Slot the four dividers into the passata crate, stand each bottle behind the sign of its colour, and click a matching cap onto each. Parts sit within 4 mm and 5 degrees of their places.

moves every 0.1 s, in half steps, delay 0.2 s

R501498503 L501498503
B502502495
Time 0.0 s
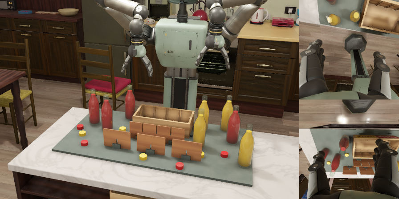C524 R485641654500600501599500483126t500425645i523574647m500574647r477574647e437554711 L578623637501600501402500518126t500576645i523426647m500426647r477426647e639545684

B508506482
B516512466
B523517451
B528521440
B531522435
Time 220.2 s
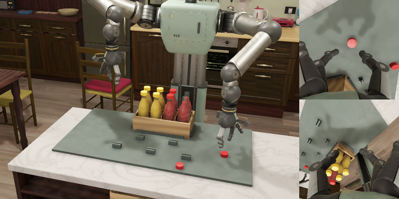C524 R458640620502600501450500587053t500464645i523602629m500535647r477603629e424546683 L583689559501600503431503428053t500536645i523398629m500466647r477398629e629577601

L502506501500502500500
hold
hold
L500510500t500498500m500502500
L498520499497500501500t500495500m500505500
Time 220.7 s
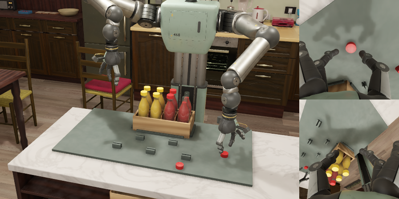C524 R458640620501600500450500587053t500464645i523602629m500535647r477603629e424546683 L584692558502600503428503430053t500536645i523398629m500466647r477398629e628580601

L497526501m500505500
L497524501t500495500m500505500
L499520502t500495500m500505500
L502514501t500495500m500505500
L502506501t500495500m500505500
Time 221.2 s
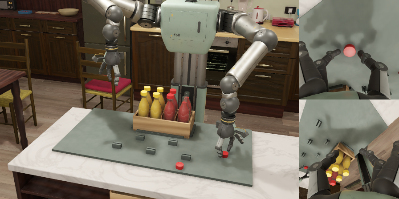C524 R458640620501600500450500587053t500464645i523602629m500535647r477603629e424546683 L583699558501600502428502430041t500530645i523398629m500471647r477398629e626584601

Lt500495500m500505500
Lt500495500m500505500
Lt500495500m500505500
Lt500498499m500502499
Lt500487496i500503502m500519493r500502502
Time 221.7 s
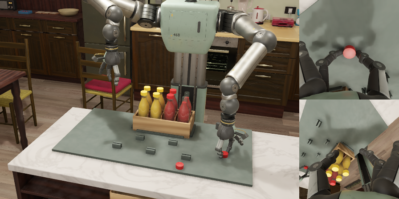C524 R458640620501600500450500587053t500464645i523602629m500535647r477603629e424546683 L583699557501600502428502430031t500526645i523398629m500477647r477398629e626585601

Lt500476490i500506505m500535482r500505504
Lt500468484i500506505m500544473r500506505
L501496503t500469485i500506505m500543474r500506505
L497480505t500469485i500506505r500506505
L492460512i500507505r500506505
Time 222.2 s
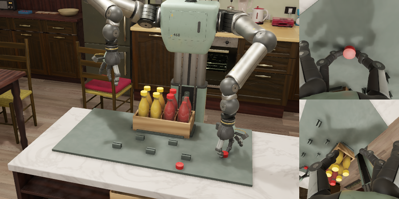C524 R458640620501600500450500587053t500464645i523602629m500535647r477603629e424546683 L583700557501600502428502430026t500523644i523404634m500480646r477403634e626585601

R501498503 L478442525500504500500t500470486i500507504r500507505
L461432542500506500500i500506504
L454428552500510500500i500507504
L453428555500514500500i500507504r500502501
L454430558500514500500
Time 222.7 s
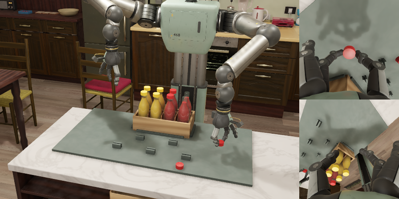C524 R458640620501600501450500587053t500464645i523602629m500535647r477603629e424546683 L576684565501600501425502434026t500523644i523413641m500480646r477411640e629576601

L453430560500514500500r500502501
L455432559502514501500i500503501r500503502e486458502
L453434560502512501500
L449434562502514501500
L449436562499514502500i500502501e466446506
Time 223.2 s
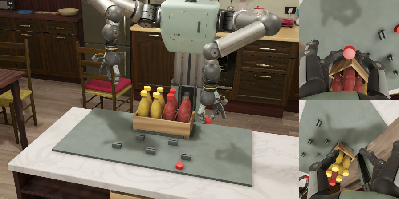C524 R458640620501600501450500587053t500464645i523602629m500535647r477603629e424546683 L562664583501600501417502445026t500523644i523421644m500480646r477414642e627564602

L447438563499510502500e461440508
L448442564500506500500e459454508
L446444565e452448513
L450448561e451450515
L460460550502500501500e465470510
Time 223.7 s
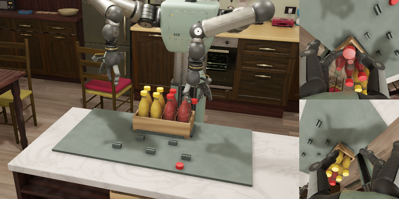C524 R458640620501600501450500587053t500464645i523602629m500535647r477603629e424546683 L549649599501600500413501451026t500523644i523422645m500480646r477415643e617549605

L472472538
L489486519
L499494506
hold
hold
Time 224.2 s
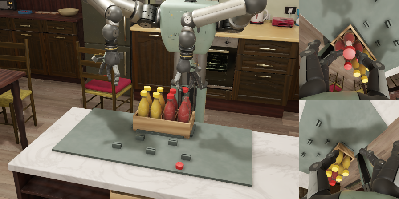C524 R458640620501600500450500587053t500464645i523602629m500535647r477603629e424546683 L542643607501600501413501451026t500523644i523422645m500480646r477415643e612544607

L503516503502500501500
L505530504
L505534503
L504530500500500500500
L504526502
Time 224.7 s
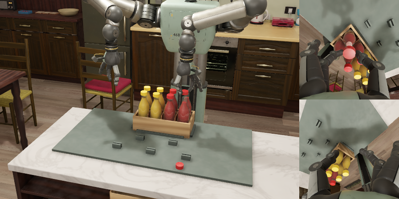C524 R458640620501600500450500587053t500464645i523602629m500535647r477603629e424546683 L542648607501600502413502451026t500523644i523422645m500480646r477415643e611548605

L504518502
L504508502500500500500
hold
hold
hold
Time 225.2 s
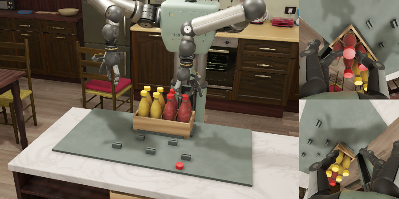C524 R458640620501600500450500587053t500464645i523602629m500535647r477603629e424546683 L543653607501600502413502451026t500523644i523422645m500480646r477415643e610551604

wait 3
L504502502t500484494m500525490
L504506502t500501500m500501500
Lm500500501
Lm500500499
Lt500500499m500500499
